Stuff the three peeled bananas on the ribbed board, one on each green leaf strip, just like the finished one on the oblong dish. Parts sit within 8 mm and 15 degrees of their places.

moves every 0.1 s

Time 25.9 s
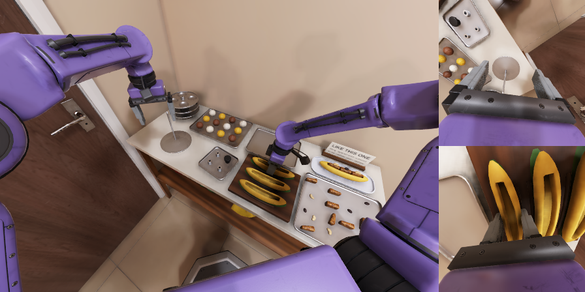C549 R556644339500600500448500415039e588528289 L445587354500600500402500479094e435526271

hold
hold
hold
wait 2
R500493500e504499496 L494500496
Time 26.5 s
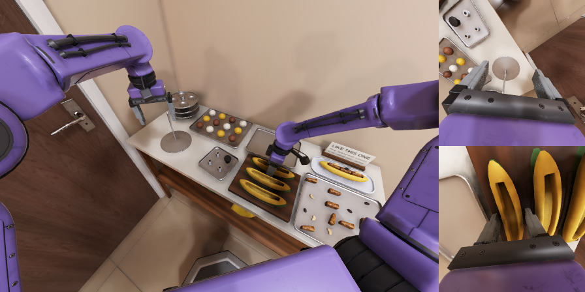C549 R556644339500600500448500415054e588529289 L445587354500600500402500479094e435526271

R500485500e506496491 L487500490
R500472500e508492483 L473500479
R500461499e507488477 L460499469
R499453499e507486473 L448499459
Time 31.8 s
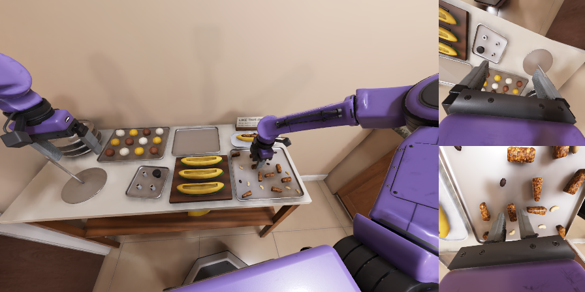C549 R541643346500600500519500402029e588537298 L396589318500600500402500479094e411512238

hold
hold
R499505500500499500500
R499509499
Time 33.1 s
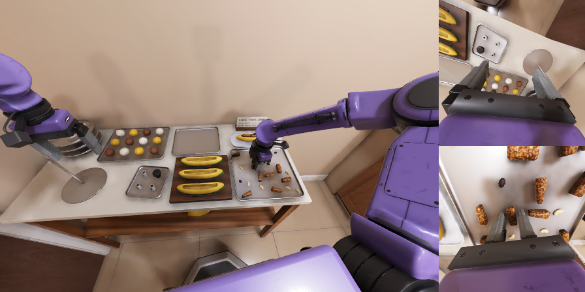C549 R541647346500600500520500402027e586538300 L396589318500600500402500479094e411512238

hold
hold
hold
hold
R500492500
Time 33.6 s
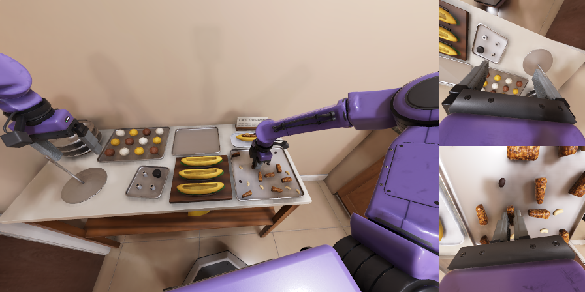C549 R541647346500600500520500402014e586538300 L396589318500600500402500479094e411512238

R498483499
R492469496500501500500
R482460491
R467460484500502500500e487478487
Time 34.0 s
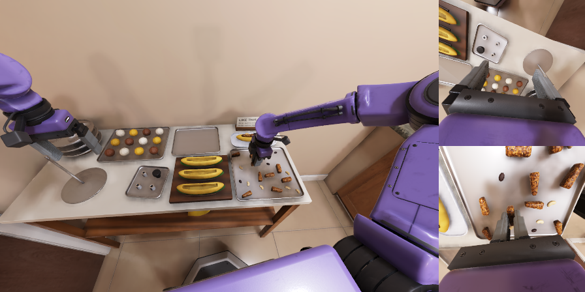C549 R538638344500600500519500402014e586535297 L396589318500600500402500479094e411512238

R452467477500503500500e476478492
R439479470500505500500e463480498
R431489467500505500500e453482502
R427496464499505500500e446486504
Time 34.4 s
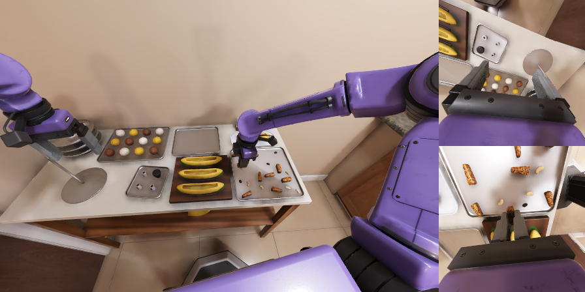C549 R519631336500600501514501401014e577528295 L396589318500600500402500479094e411512238

R426500463499505500500e442489504
R425501463499505501500e440492502
R426501464500505501500e441495499
R429501465500505501500
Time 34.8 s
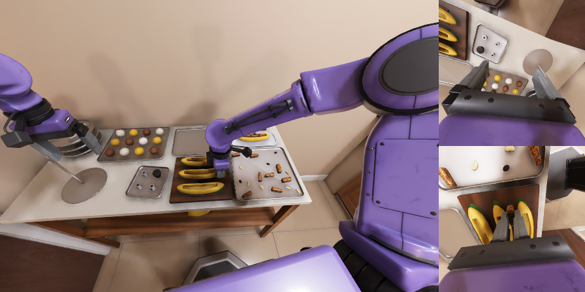C549 R496631325501600500509500400014e558525296 L396589318500600500402500479094e411512238

R436500469500505501500
R450500475
R464500483
R480500490
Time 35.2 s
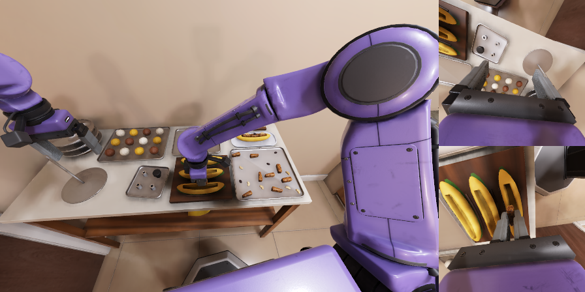C549 R481631317501600500505500400014e544525294 L396589318500600500402500479094e412512238

R491500496500501501500
hold
hold
hold
R500508499499500500500
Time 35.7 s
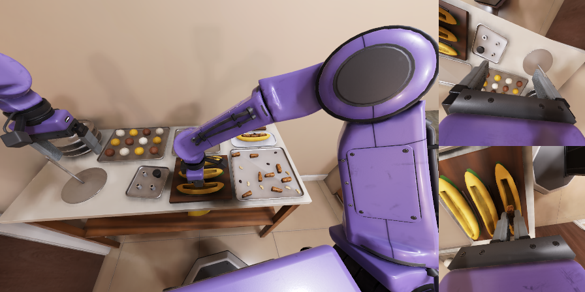C549 R479631316500600500504500400014e542525294 L396589318500600500402500479094e411512238

R500515499
R501520499
R501519500
R501514500
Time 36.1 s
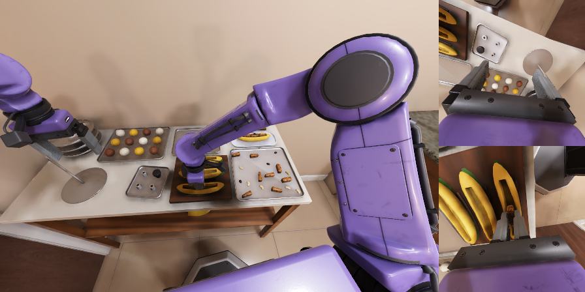C549 R479636316500600500505500400014e540527295 L396589318500600500402500479094e411512238

R500508500500500500515
hold
hold
hold
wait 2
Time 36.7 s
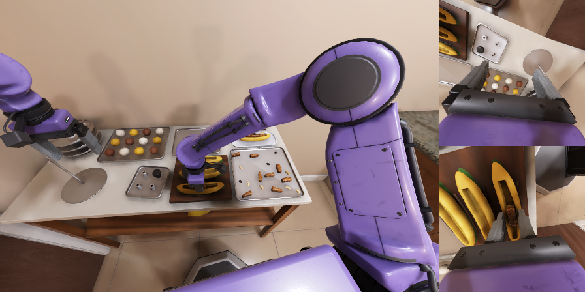C549 R479638316500600500505499400029e539528296 L396589318500600500402500479094e411512238

R500492499
R501485499
R502484499500499500500
R506488499500498500500
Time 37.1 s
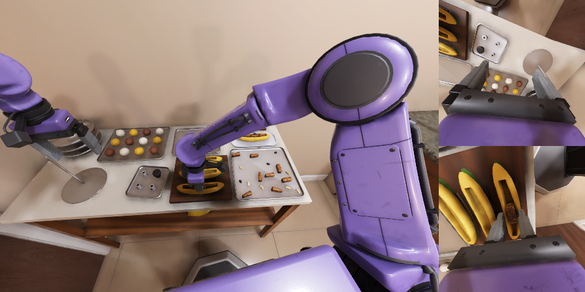C549 R479635316500600500505500400029e540526295 L396589318500600500402500479094e411512238

R518494498500496500500
R534497498500492500500
R556499496500488500500e549491498
R573500495500483500500e564491496
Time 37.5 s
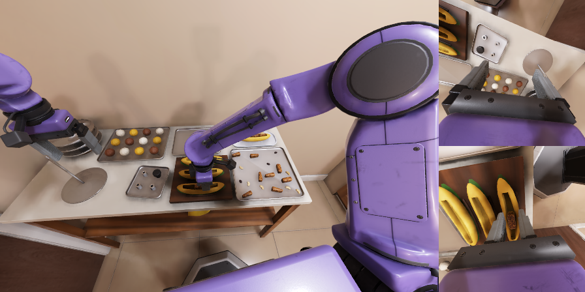C549 R488634315500600500512500401029e548524294 L396589318500600500402500479094e412512238

R584502493500481500500e575494491
R587505492500480500500e577498487
R579515492500482499500e566504489
R565523492500485499500e550509494
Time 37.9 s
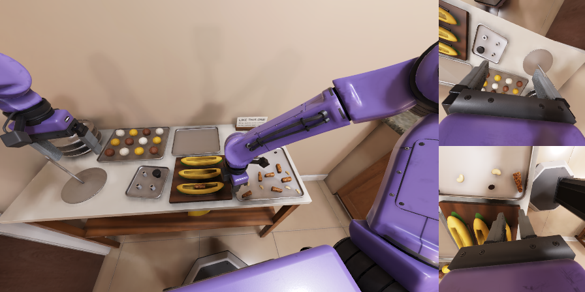C549 R514635313499600500532500405029e571523291 L396588318500600500402500479094e411512238

R545526494500489499500e528510500
R527523497
R512515499
hold
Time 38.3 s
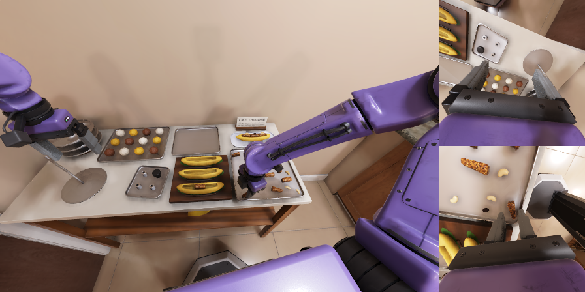C549 R525642312500600500540500409029e578525291 L396588318500600500402500479094e411512238

hold
hold
R501500500
hold
R501502500500499500500
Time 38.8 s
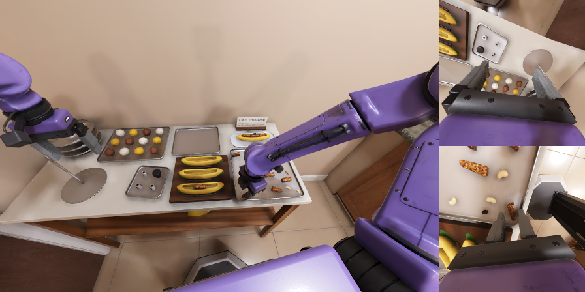C549 R526643312500600500540500409029e578525291 L396588318500600500402500479094e411512238

R500507499
R500511499
R500513500
R500510500
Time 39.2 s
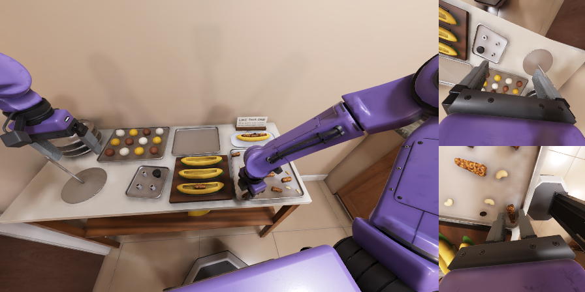C549 R526646312500600500541500409029e576526293 L396588318500600500402500479094e411512238

R500506500
hold
R501501500501500500500
hold
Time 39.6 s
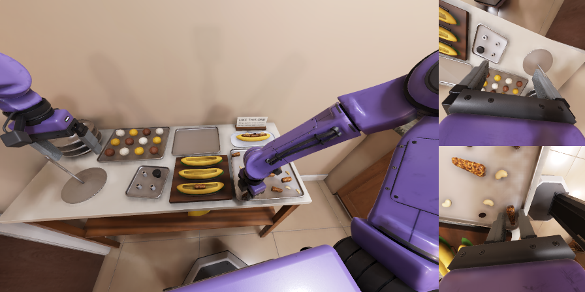C549 R526647312500600500541500409029e575527294 L396588318500600500402500479094e411512238

hold
R500500500500500500483
hold
hold
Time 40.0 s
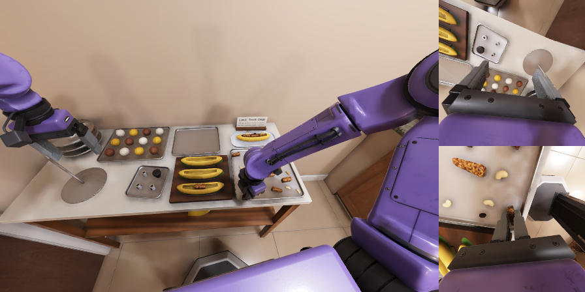C549 R526647312500600500541500409014e575526294 L396588318500600500402500479094e411512238

hold
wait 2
R499491500
R497480500
R487465501500503500500
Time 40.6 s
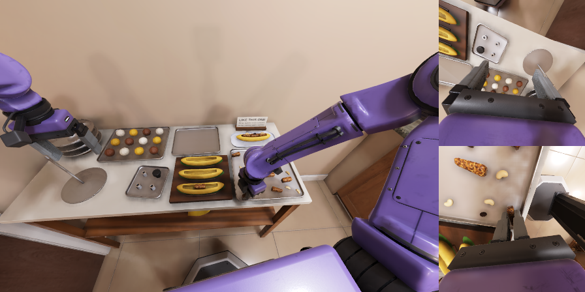C549 R526645312500600500541500409013e576526292 L396588318500600500402500479094e411512238

R474455501500506500500
R454457503500511500500e480486491
R435466504500516500500e457489501
R421480505499519500500
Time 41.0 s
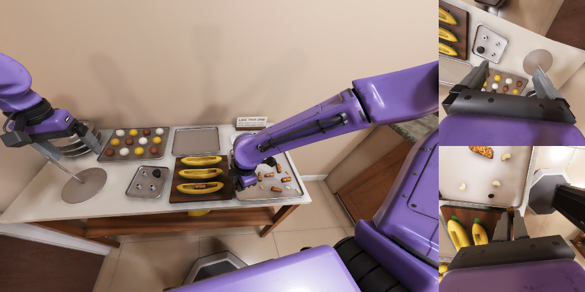C549 R514632313500600501532501405013e572521289 L396588318500600500402500479094e411512238

R412490505499521501500
R409497505499522501500
R410499504499522501500
R419501503500520501500
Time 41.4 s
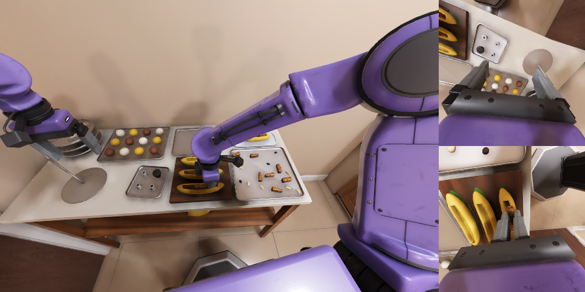C549 R487630315501600500510500400013e548522292 L396588318500600500402500479094e411512238

R432501502500516501500
R454503502500511501500
R473505502
R488505502500503501500
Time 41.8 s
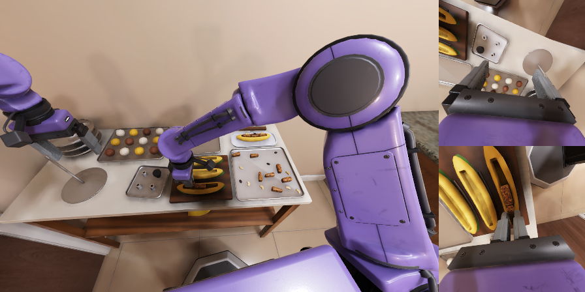C549 R470630316501600500495500400013e534526292 L396589318500600500402500479094e412512238

hold
R499501501
hold
hold
R501508500501500501500
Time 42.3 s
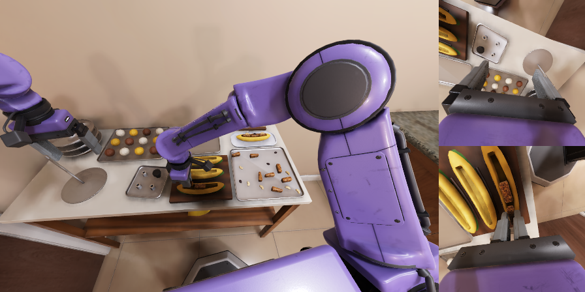C549 R468631316500600500494500400013e532527292 L396588318500600500402500479094e411512238

R501516500
R501521500
R500520500
R500514500
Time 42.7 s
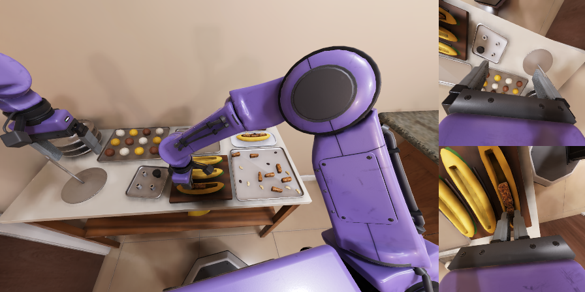C549 R468636316499600500494500400013e530529293 L396588318500600500402500479094e411512238

R500508500500500500515
hold
hold
hold
